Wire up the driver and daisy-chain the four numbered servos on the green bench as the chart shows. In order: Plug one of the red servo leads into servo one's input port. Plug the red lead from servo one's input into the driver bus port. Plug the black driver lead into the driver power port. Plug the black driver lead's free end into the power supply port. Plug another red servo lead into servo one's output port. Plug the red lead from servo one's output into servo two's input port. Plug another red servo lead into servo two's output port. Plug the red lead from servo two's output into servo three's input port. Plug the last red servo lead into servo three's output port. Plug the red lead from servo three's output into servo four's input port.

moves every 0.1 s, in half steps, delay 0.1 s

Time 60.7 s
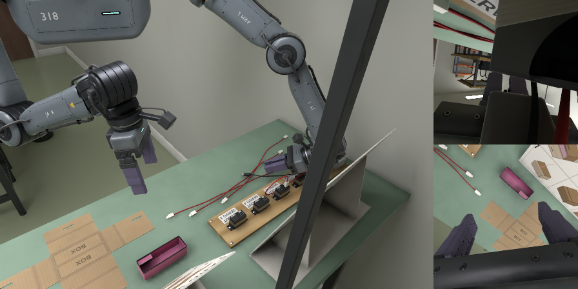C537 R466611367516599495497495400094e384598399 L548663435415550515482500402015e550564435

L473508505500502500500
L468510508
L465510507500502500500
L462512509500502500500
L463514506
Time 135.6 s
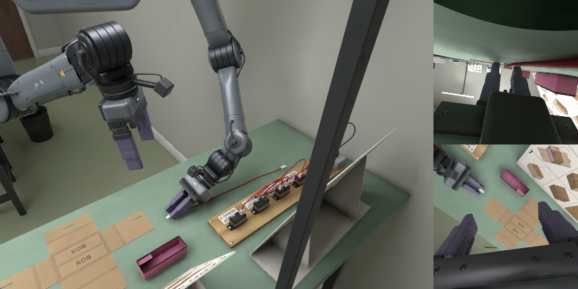C537 R467594367516599495497495400094e384581399 L471673391430551451557500418020e512580474

hold
hold
hold
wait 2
L502492499
L502480499
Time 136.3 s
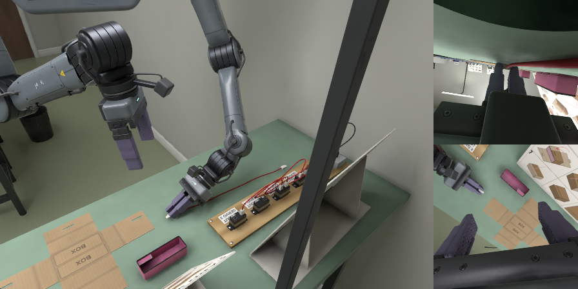C537 R467594367516599495497495400094e384581399 L471673391430551451557500418011e512580474

L500472500499506494500
L501468502497510486500
L505466502497516477500
L509466504497520472500
L511466503496522471500
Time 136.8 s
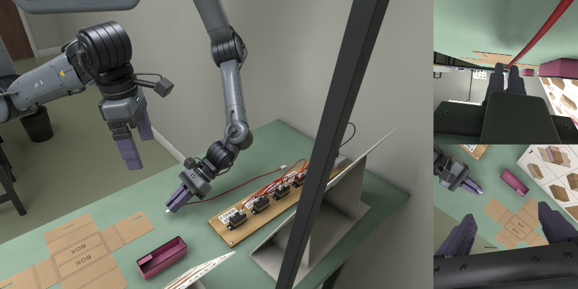C537 R466594367516599495497495400094e384581399 L472666392432558455550493414011e514578480

L512470505495522469500
L516470505495522469500
L520470503495522469500
L524472503495522469500
L528474501496522471500
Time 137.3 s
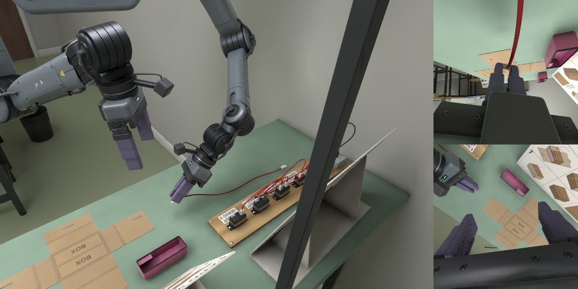C537 R467594367516599495497495400094e384581399 L476657393444575465527477406011e522573484

L531476499496522471500
L533478498495522469500
L533480498495522469500
L537482496497522468500
L540484495497522468500
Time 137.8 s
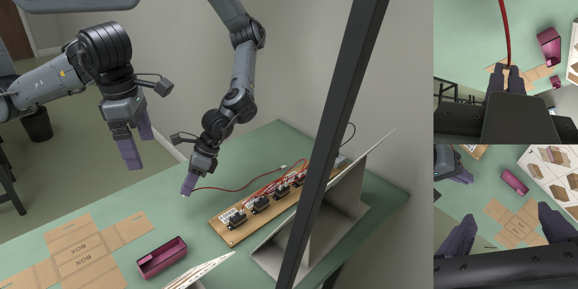C537 R467594367516599495497495400094e384581399 L484650393461588471499468405011e530568482

L539486493495522469500
L539490493495522469500
L541492492495520469500
L543492491495520469500
L543494491497522468500
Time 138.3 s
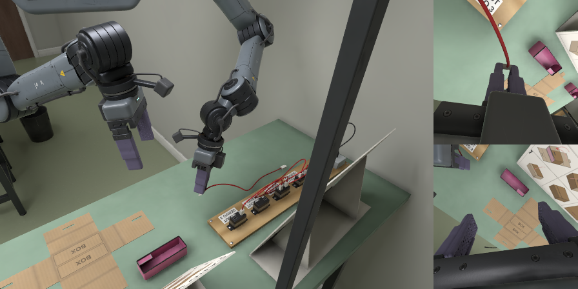C537 R466594367516599495497495400094e384581399 L495647391483595473470469410011e535565479

L542498489497522468500
L541500487495522469500
L541502487495522469500e521482489
L540506486495522469500
L539512484495522469500
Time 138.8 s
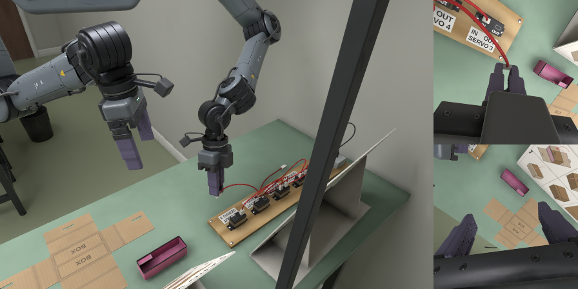C537 R466594367516599495497495400094e384581399 L507646388506595470444479420011e540561477

L535516486495522469500
L532520488495522469500
L527526490493520470500
L520530494494516476500
L512532496498512483500
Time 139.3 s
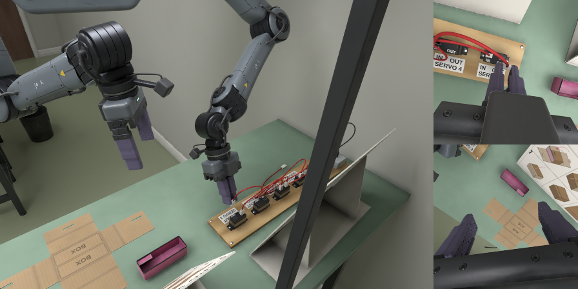C537 R467594367516599495497495400094e384581399 L517652384528588461424496436011e544558470

L505532497500506491500
L499528498498502496500
L498518501
L500510500
hold
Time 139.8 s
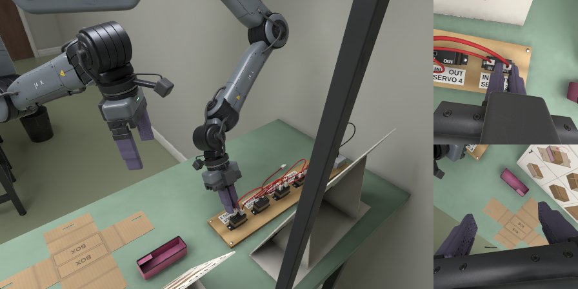C537 R466594367516599495497495400094e384581399 L518659384532586459421500439011e542561467

hold
hold
hold
hold
hold
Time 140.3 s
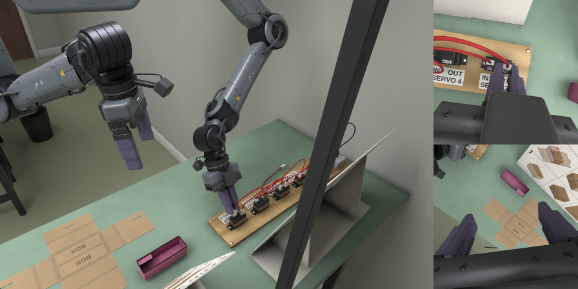C537 R467594367516599495497495400094e384581399 L518660384532586459421500439011e542561467

hold
hold
hold
hold
hold
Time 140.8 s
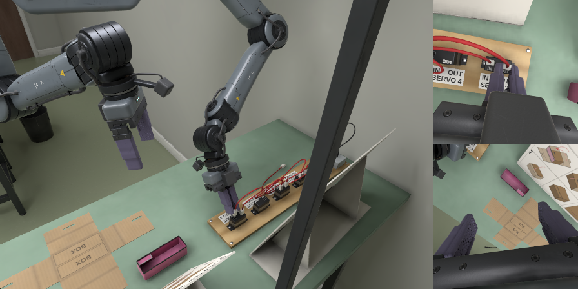C537 R467594367516599495497495400094e384581399 L518660384532586459421500439011e542561467

hold
hold
hold
hold
hold
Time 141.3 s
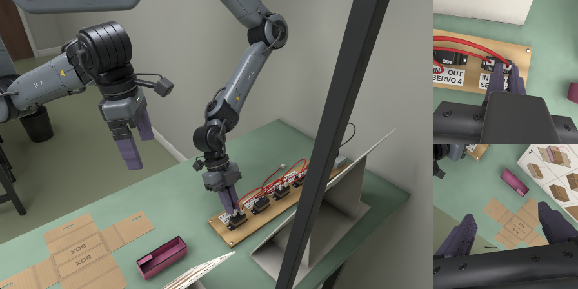C537 R467594367516599495497495400094e384581399 L518660384532586459421500439011e542561467

hold
hold
hold
hold
hold
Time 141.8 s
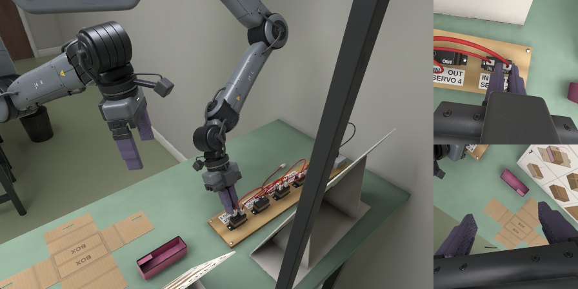C537 R467594367516599495497495400094e384581399 L518660384532586459421500439011e542561467

L499502498
L501504497
L501506497
L502506499
L500506500
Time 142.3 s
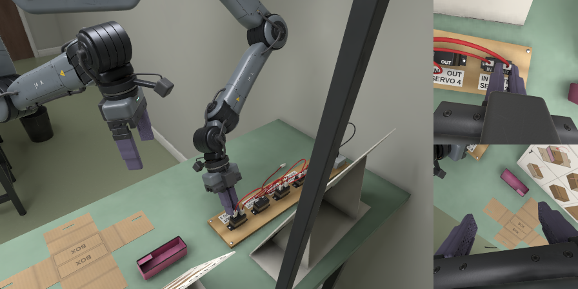C537 R467594367516599495497495400094e384581399 L518660383532586459421500439011e542562467

L500508500
L497508504
L498510505
L498510508
L498512508
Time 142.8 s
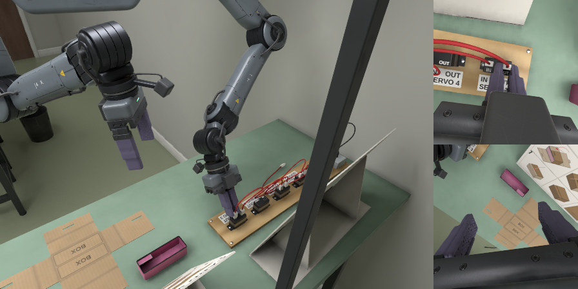C537 R467594366516599495497495400094e384581399 L518662383532585458421500439011e541562467

hold
hold
hold
hold
L496512509
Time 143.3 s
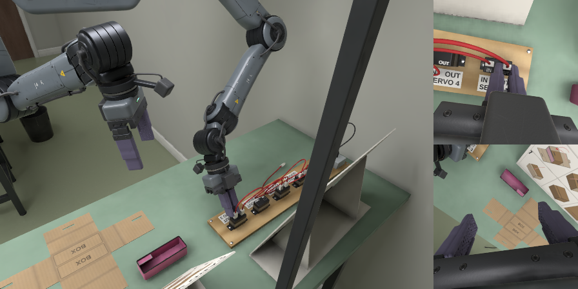C537 R467594366516599495497495400094e384581399 L518662383532585458421500439011e541562467

L495516512
L495518512
L495520512
hold
hold
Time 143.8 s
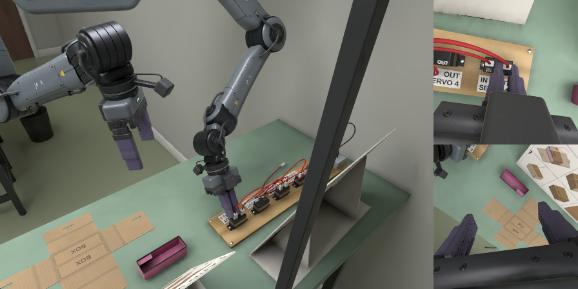C537 R467594366516599495497495400094e384581399 L518663383532585458421499439011e541563467

L497508506
L497504504
L498502501e504498495
L498500501
hold
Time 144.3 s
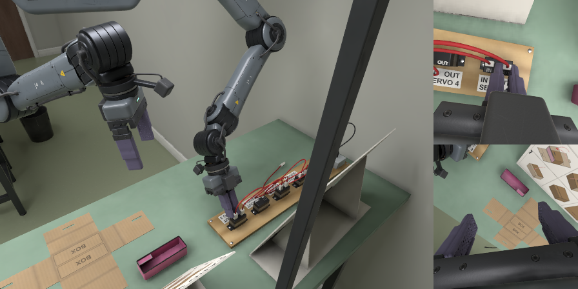C537 R467594367516599495497495400094e384581399 L518663383532585459421500439011e541563466

hold
hold
hold
hold
hold
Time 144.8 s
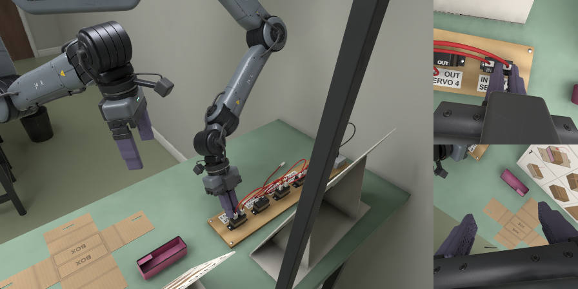C537 R467594367516599495497495400094e385581399 L518663383532586459421500439011e541562466

hold
hold
hold
hold
hold
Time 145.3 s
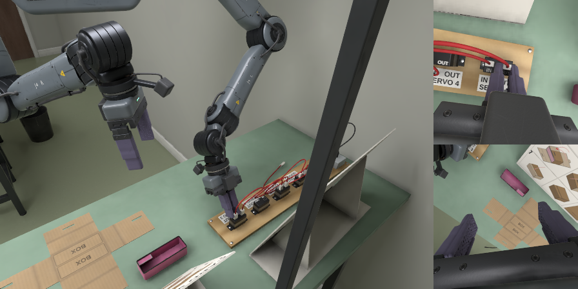C537 R467594367516599495497495400094e385581399 L518663383532586459421500439011e541562466

hold
hold
hold
hold
hold
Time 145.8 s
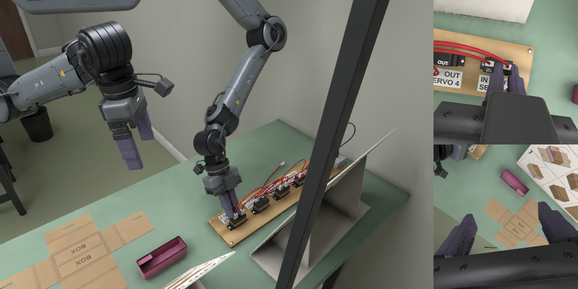C537 R467594367516599495497495400094e385581399 L518663383532586459421500439011e541562466

L498500501500500500510
L498500501500500500505
hold
hold
hold
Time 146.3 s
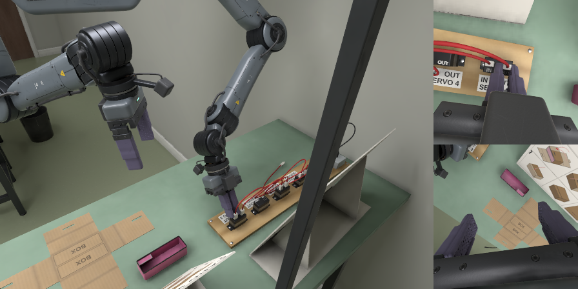C537 R467594367516599495497495400094e385581399 L518663383532585459421500439011e541562466

hold
L502498499
L499492503
L495484507
L494476510
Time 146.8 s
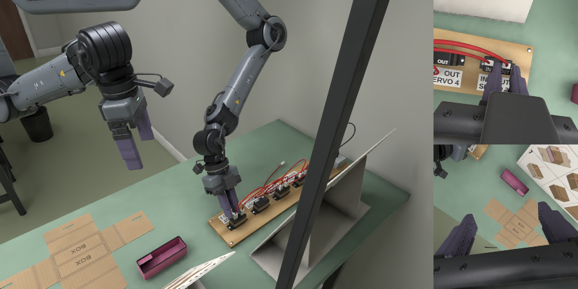C537 R466594366516599495497495400094e385581399 L518662383532586459421500439016e541562466

L494468510
L500458504502502499500
L506450503504504495500
L518440504508506489500
L526434507510508485500
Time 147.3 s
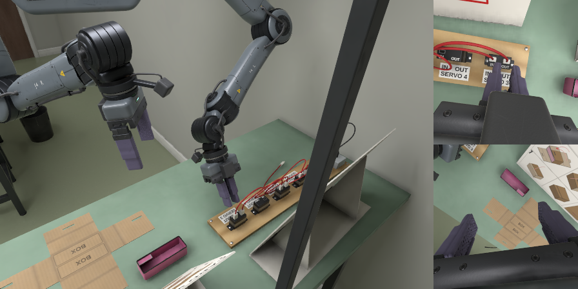C537 R467594367516599495497495400094e385581399 L517652385532586460420502440016e545557469

L535436511515512481500
L541444514522514477500
L542456516524516476500
L541466517525516478500
L542478519525514480500
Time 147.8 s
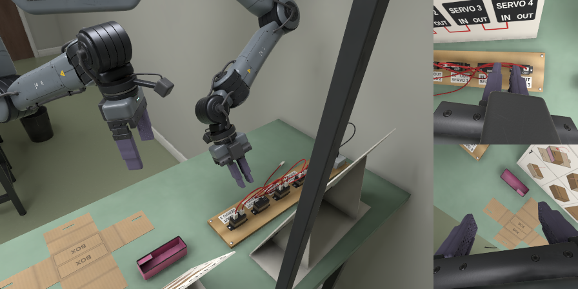C537 R467594367516599495497495400094e385581399 L527636389544584469416526452016e550551473

L539488522525514480500
L540494524528514481500
L539498527529514482500
L534506530530512484500
L536508529531512486500
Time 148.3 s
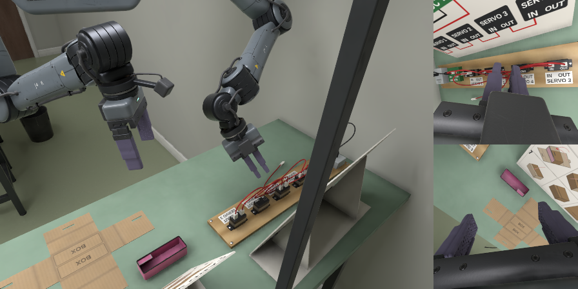C537 R466594367516599495497495400094e385581399 L538633395555581483418551475016e546555478

L534512530532512488500
L531516533532512488500
L528518532533512489500
L528520532534512491500
L526524536533510494500
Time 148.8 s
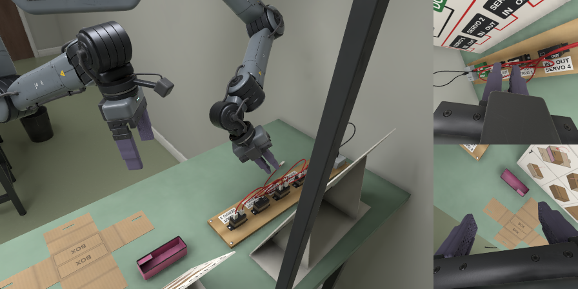C537 R467594367516599495497495400094e385581399 L547636404564577500423564502016e541559479

L525524539534510496500
L523526540534510496500
L521528539535508497500
L519528540536508499500
L517530541537508501500e477524490
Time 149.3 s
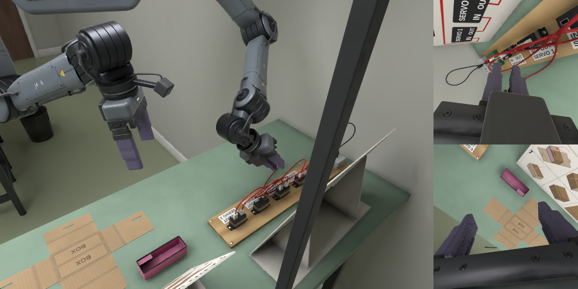C537 R467594367516599495497495400094e385581399 L554643414568571518427562530016e537564479

L515530542535506502500e476522488
L513528541534506505500
L512530544535506506500
L510530545536506508500
L506530542534504509500
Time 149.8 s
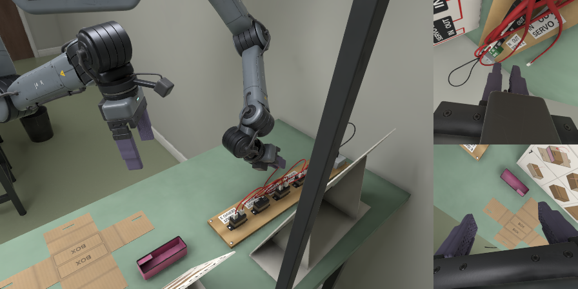C537 R467594367516599495497495400094e385581399 L558652426568564536429545554016e531569476

L506530542532504510500
L505528543533504512500
L503528544533502512500
L501526540532502513500
L499522537527502513500
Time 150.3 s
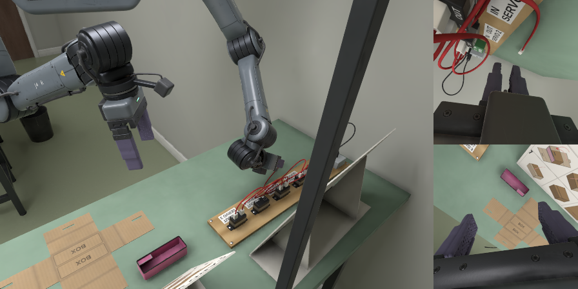C537 R467594367516599495497495400094e385581399 L559660438563556553428518567016e526573472

L500516530520500512500
L499512519514500509500
L499506507
hold
hold
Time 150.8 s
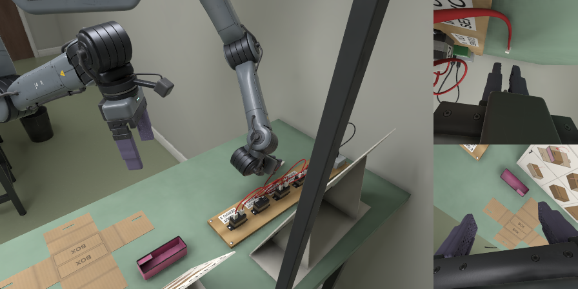C537 R467594367516599495497495400094e385581399 L559664444559552562428500569016e524575469

L507504510500498500504
L516510517
L522512525
L527514529500498500500
L526518532
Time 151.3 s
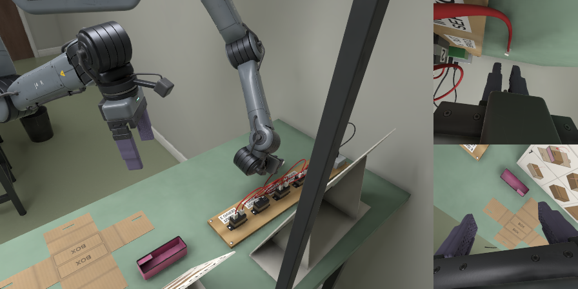C537 R467594367516599495497495400094e384581399 L562666448559552563427500568017e526574469

L526520527
L516524517500498500500
L507526510
L501518502
L498508501498498501500
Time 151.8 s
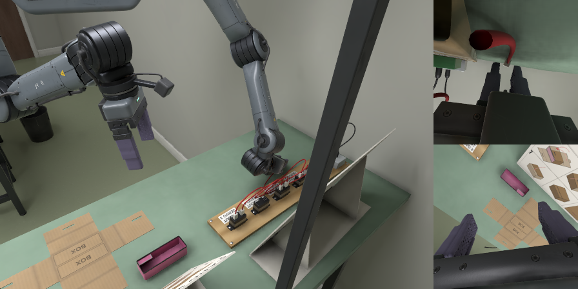C537 R467594367516599495497495400094e384581399 L567672454558551564426500567020e529572465

hold
L500502500500500500500
hold
hold
L500500500500500500480
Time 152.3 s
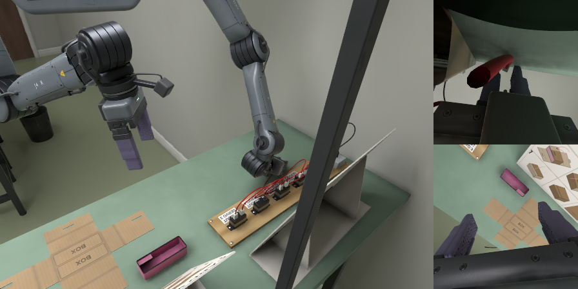C537 R467594367516599495497495400094e384581399 L567673454557551564425500567020e529573465

hold
hold
hold
hold
hold
hold
